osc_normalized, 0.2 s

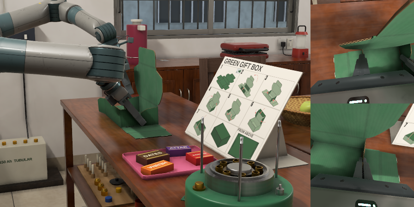R 663 -90 20, 62 2 -79, 3 -100 0, 3. L 686 137 90, 36 -9 -93, 3 -99 11, 0. Camera 175 -1673 439, 32 93 -21, 95 -32 0

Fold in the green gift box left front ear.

[0.000, 0.000, 0.000, 0.000, 0.000, 0.000, 1.00, -0.289, 0.041, 0.039, -0.054, 0.151, -0.029, 0.99]
